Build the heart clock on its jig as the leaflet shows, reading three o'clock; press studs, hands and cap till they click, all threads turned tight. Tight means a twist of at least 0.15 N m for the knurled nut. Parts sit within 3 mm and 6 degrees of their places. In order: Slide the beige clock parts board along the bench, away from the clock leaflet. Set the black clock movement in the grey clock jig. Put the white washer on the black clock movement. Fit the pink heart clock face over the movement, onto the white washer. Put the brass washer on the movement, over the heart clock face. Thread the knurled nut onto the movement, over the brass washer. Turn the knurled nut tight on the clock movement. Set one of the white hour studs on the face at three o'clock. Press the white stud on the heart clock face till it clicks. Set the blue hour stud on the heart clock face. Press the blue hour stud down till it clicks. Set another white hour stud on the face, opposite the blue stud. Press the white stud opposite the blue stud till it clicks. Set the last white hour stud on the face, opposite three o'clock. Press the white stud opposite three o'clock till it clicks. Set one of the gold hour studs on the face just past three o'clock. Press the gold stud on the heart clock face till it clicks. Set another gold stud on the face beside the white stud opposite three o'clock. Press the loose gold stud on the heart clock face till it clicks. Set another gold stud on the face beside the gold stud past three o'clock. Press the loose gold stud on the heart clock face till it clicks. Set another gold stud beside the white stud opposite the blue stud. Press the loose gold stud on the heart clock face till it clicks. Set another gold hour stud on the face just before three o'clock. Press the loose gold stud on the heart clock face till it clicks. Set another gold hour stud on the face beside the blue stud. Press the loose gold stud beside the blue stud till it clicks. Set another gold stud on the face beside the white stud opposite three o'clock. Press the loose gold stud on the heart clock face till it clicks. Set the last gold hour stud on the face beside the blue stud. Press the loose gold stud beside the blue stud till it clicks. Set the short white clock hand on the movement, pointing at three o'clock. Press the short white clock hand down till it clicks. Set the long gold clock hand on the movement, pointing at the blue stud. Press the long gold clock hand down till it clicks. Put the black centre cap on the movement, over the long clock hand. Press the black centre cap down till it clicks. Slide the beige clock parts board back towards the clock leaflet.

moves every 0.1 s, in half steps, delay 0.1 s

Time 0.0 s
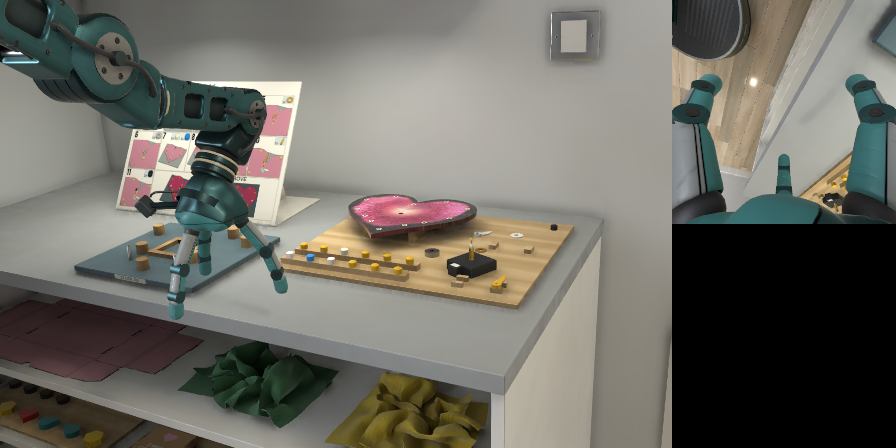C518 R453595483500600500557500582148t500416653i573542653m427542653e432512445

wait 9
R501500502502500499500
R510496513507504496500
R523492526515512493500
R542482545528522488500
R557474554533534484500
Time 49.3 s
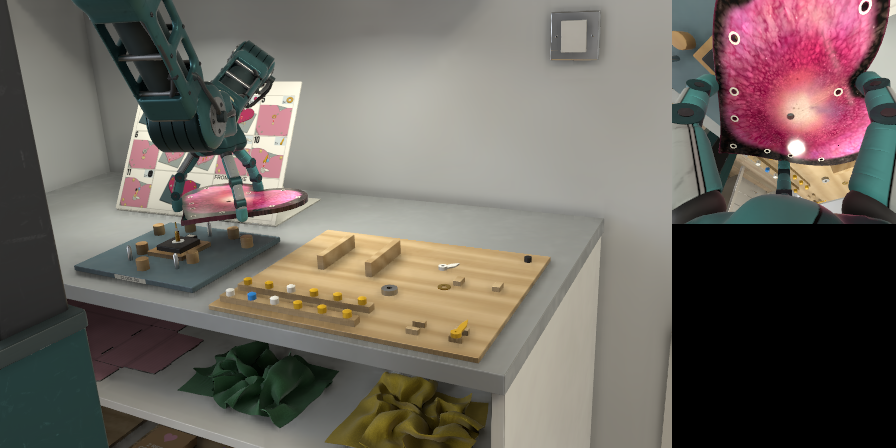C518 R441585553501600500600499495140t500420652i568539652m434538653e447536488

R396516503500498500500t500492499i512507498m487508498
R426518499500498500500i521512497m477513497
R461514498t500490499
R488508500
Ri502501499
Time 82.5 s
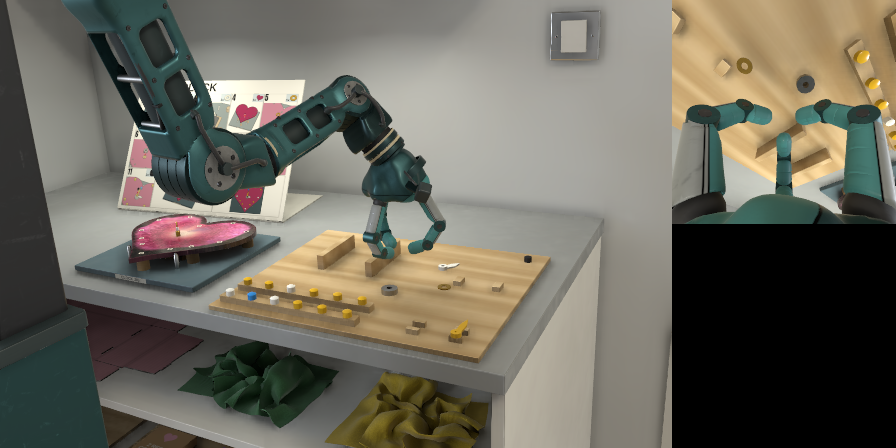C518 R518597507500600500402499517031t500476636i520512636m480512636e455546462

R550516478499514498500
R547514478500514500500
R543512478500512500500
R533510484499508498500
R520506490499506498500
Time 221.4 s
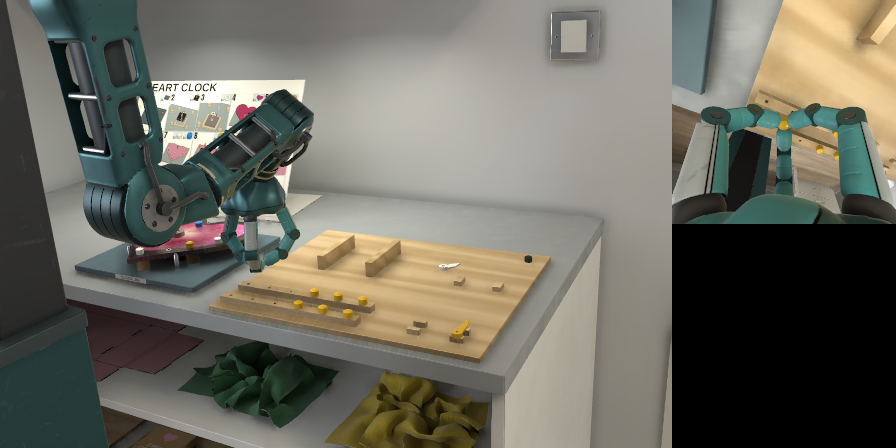C518 R462597508500600500584500446010t500487636i512507636m489507636e439552445

R403472582500494500500t500502499i498498499m502498499
R399484584501494502500
R397492585501496502500
R397498585501496502500i498498498m503498498
R397502585501496502500
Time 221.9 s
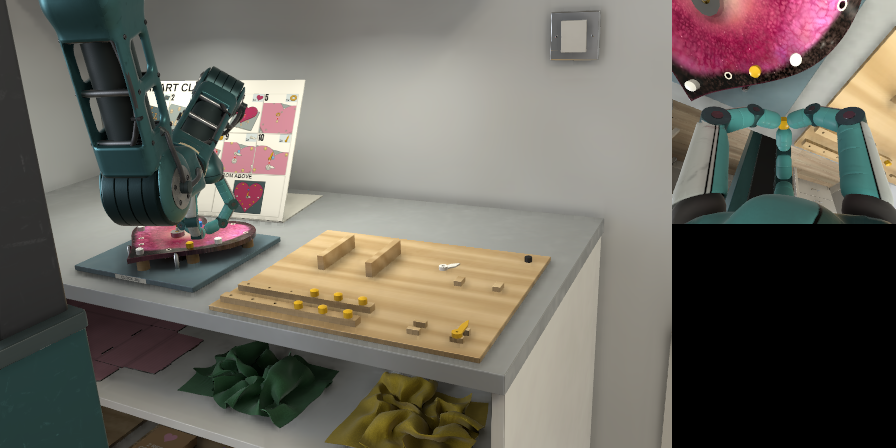C518 R435591530501600500587499451010t500487636i511507636m489507636e440551457

R399506587501496502500
R402510585
R408514576501498502500
R428516559
R456516539503498501500
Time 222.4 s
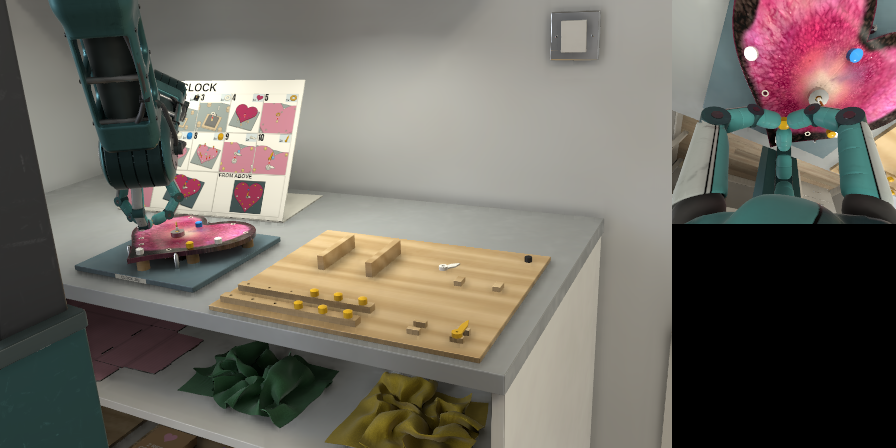C518 R409594552500600499588499453010t500487636i511507636m489507636e433545478

R479516520
R496516505
R502510499
R502506499
hold
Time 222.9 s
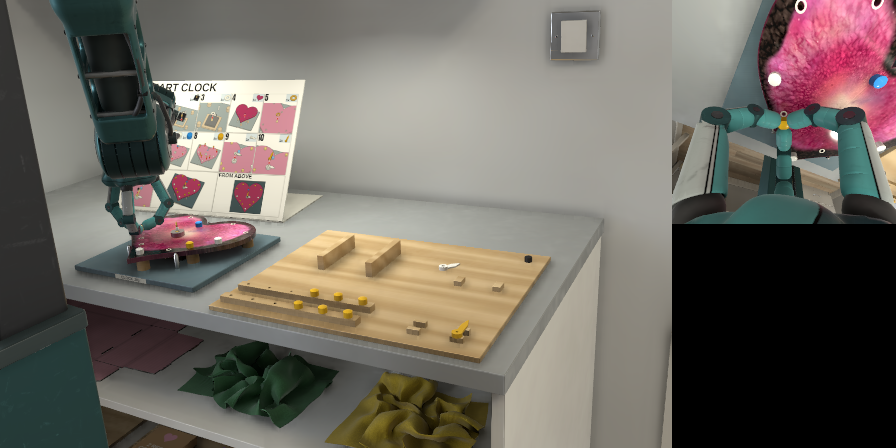C518 R405597556500600500589500454010t500487636i511507636m489507636e430542482

hold
hold
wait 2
Ri498498499m502498499
hold
hold
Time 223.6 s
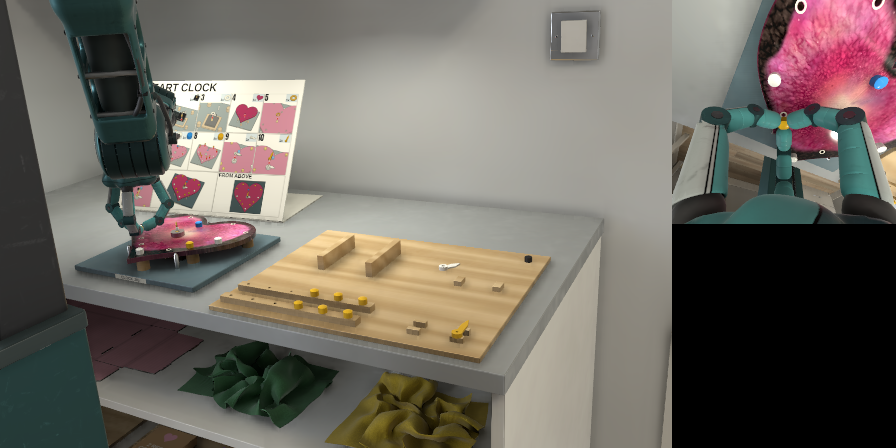C518 R405598556500600500589500454010t500487636i511507636m489507636e430542482

R500504500
R500508500
R500512500
R500510500
R500506500
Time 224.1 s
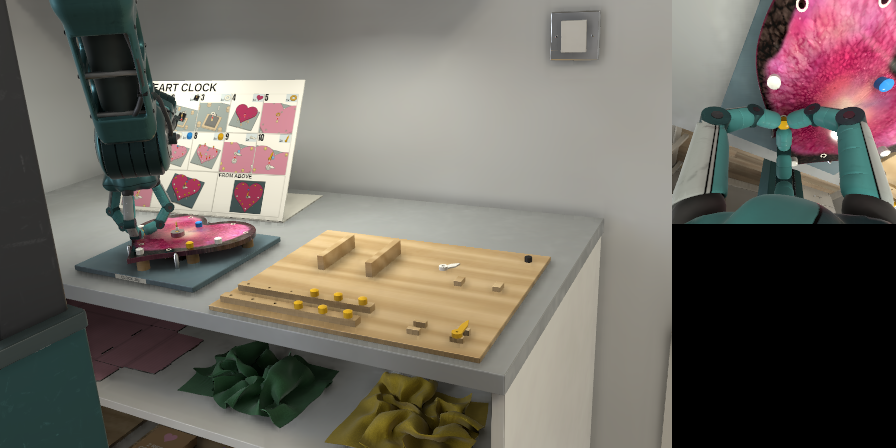C518 R405600556500600500589500454010t500487636i511507636m489507636e430542482

hold
R500500500t500502498i498498498m502497498
hold
Rt500502499i499499499m502498499
R500502500t500501500m501499500
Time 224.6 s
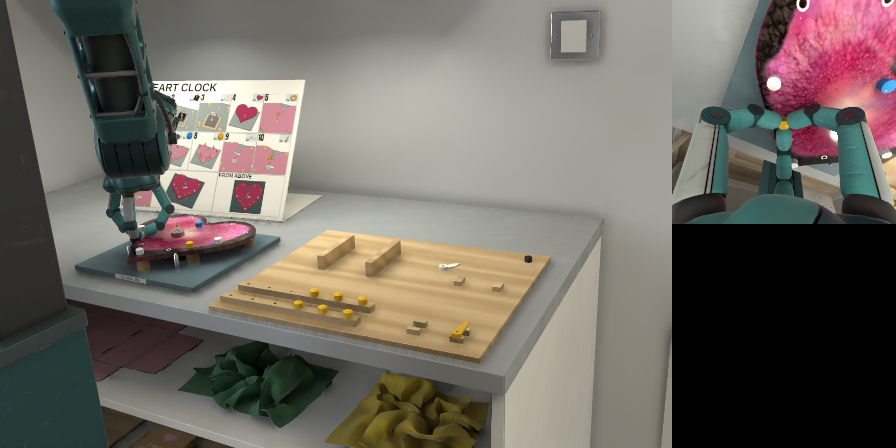C518 R405600556500600500589500454010t500487636i511506636m489507636e430542482

Rt500499500i501500500m499500500
Rt500498500i501501500m499501500
R500498500t500498500i502501500m498501500
Rt500497500i502501500m498501500
R500496500t500496500i504502500m496502500
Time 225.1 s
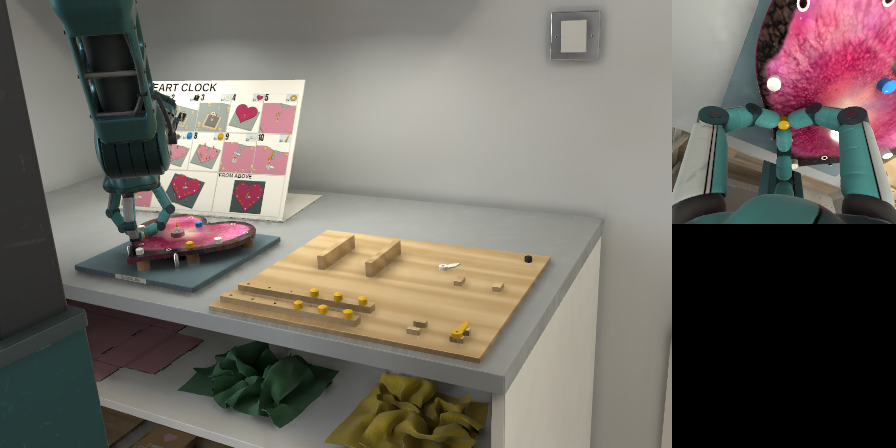C518 R405600556500600500589500454014t500485636i513507636m487507637e430542482

R500486500
R500480500
R502486499
hold
R500498500
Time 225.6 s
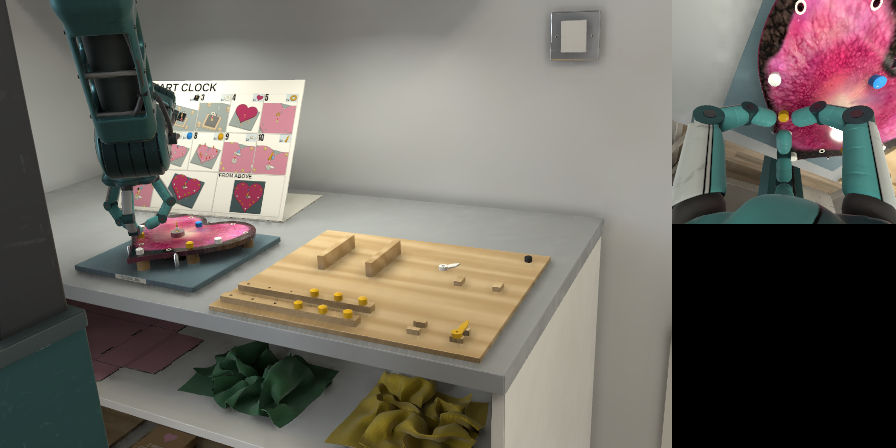C518 R405597556500600500589500454021t500481636i516509636m484509637e430542482

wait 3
R500502500t500505501i496498501m505497500
hold
R500502500t500505500i496498500
R498502501t500505500i495497500m505497500
R500502500t500504500i495497500m505497500
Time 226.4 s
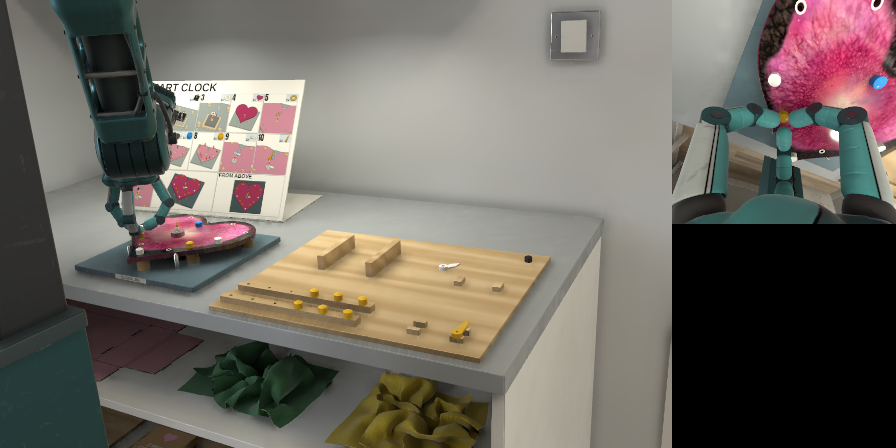C518 R405597556500600500589500454012t500486637i513508637m488507637e430542482

R500504500t500504500i495497500m505497500
R501512497498500501500t500505500i495497500m505497500
R501518497497500499500t500505500i495497500m504498500
R503528493496500498500t500503497i495497496m505497496
R504538491494500499500
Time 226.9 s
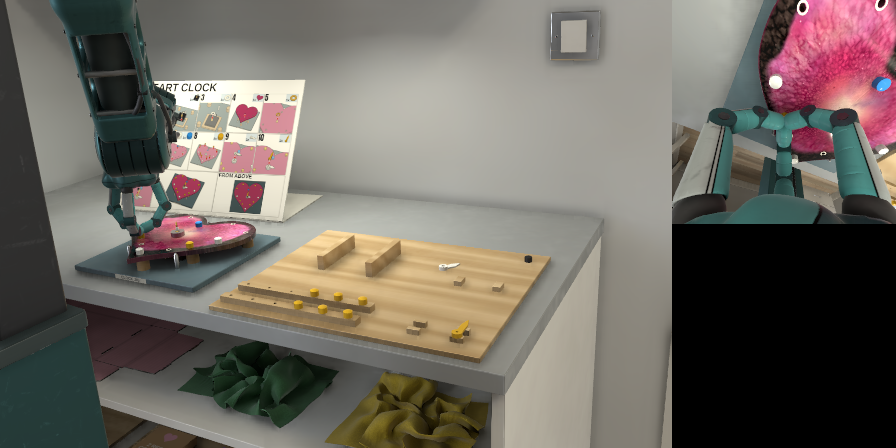C518 R404598556500600500589500454000t500492637i508504637m493504637e430542483

R504540491
R504534491t500503499i495497498m505497498
R503520493496500498500i495497499
R502508496499500498500
R502506496
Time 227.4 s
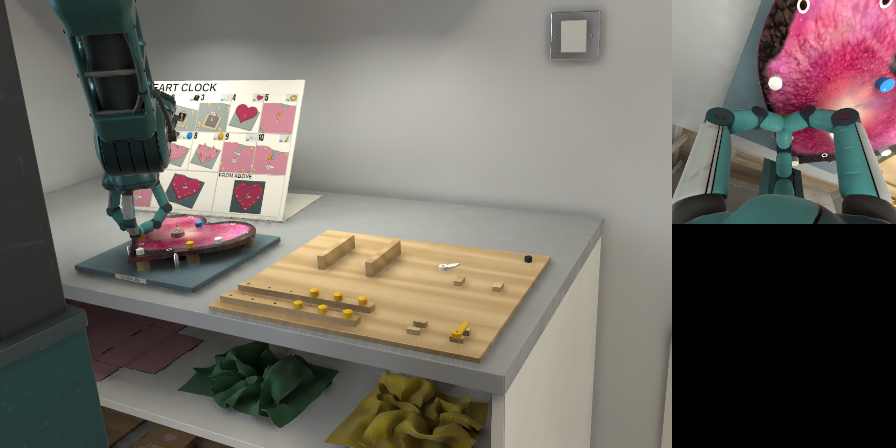C518 R404599556500600500589500454000t500491634i507504634m494504634e430542483

R502506496
hold
hold
R503492498t500501499i498499498m502499498
R510478496t500497500i502501500m497502500
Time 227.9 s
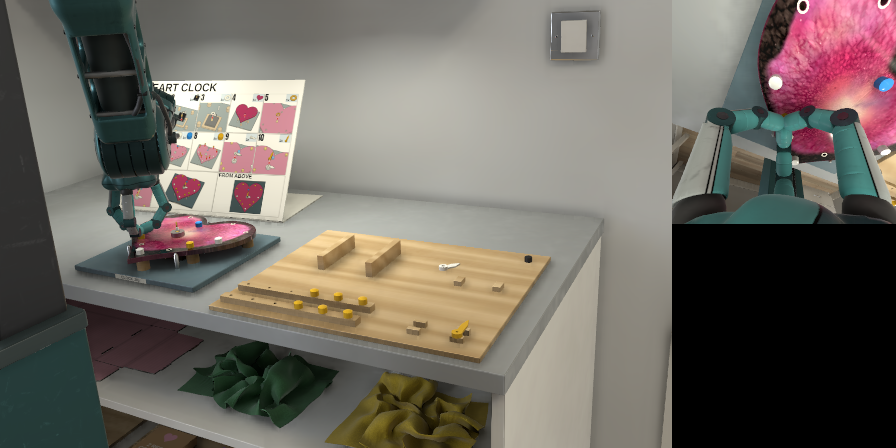C518 R404599556500600500589500454000t500491635i507504635m494504635e430542483

R539464495t500492501i507504501m492505501
R574462487500502500500t500490501i509505501m491505501
R602468479500506500500t500493501
R617478469500506500500m496502501
R619486461500504500500
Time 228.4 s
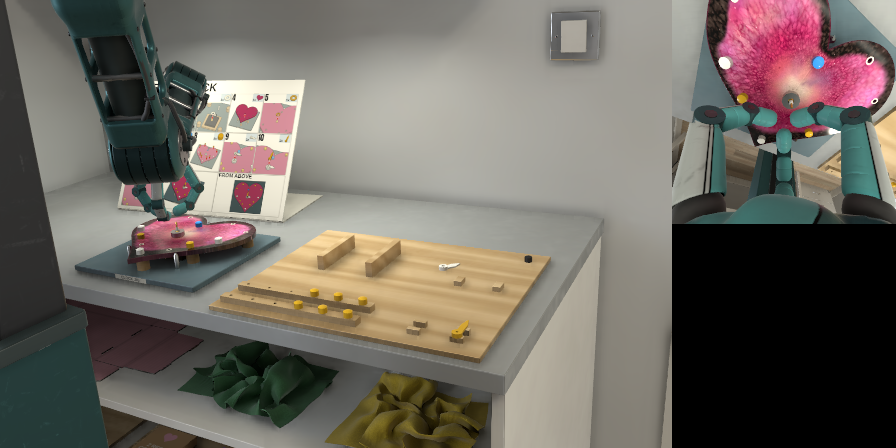C518 R419591553500600500588500452018t500482636i515508636m486508636e436544479

R617490453499504498500
R613494444497506499500
R609498437497506499500
R605502427499506498500
R600504419499506498500
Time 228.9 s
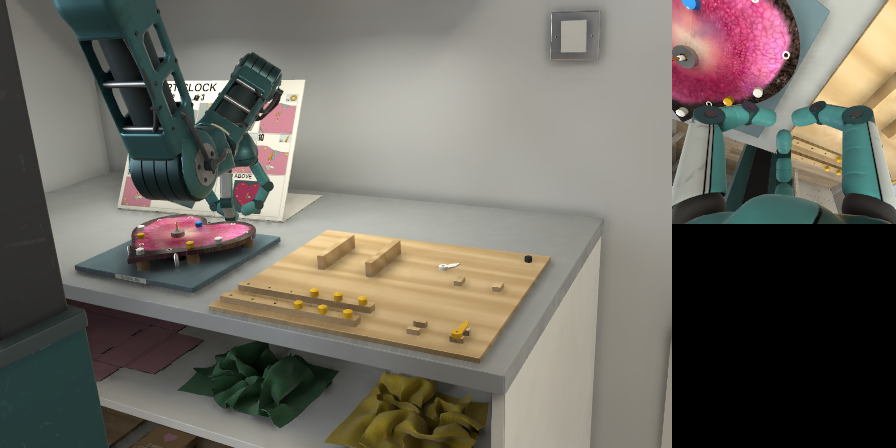C518 R451588539499600500585500448021t500481636i516509636m484509636e446547469

R591508412501506497500
R583512406502506496500
R573520398504506491500
R562528395505506490500
R550540398502506492500
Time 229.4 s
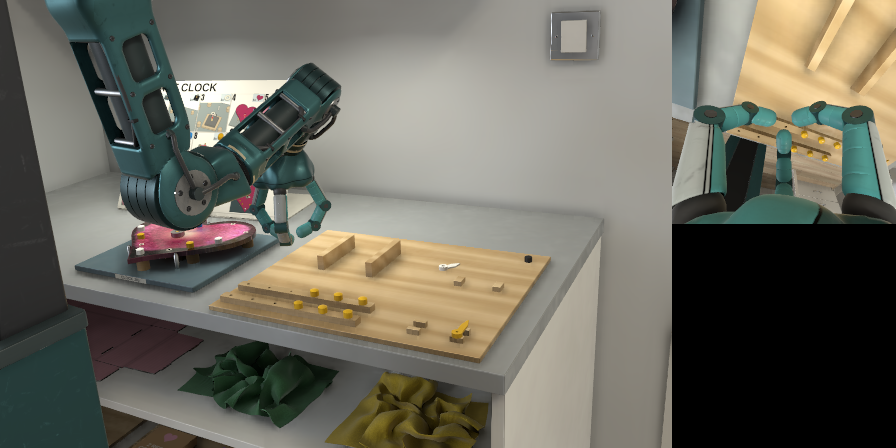C518 R477592511503600504582499442021t500481636i516509636m484509636e447551454

R538552410498506497500
R523554443493504504500
R510548475490502511500
R504534495
R501520502497500502500
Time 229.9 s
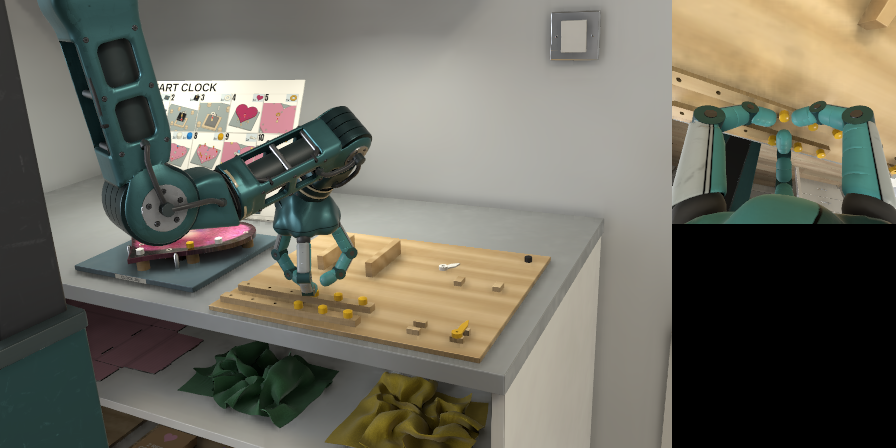C518 R484603495501600501580500440021t500481636i516509636m484509636e443552447

R498510501
R499504498
hold
hold
hold
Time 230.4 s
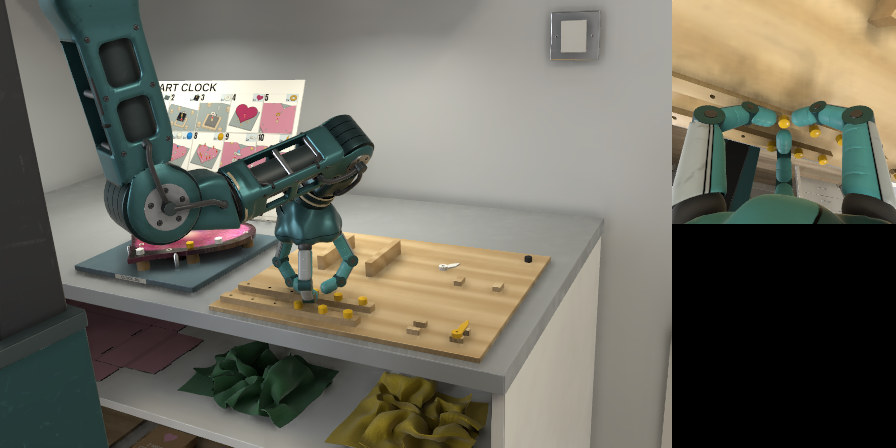C518 R484606494500600500580500440021t500481636i516509636m484509636e444552447

hold
hold
hold
R501500502t500505500i496498500m504498500
hold
Rt500505500i496497500m504497500
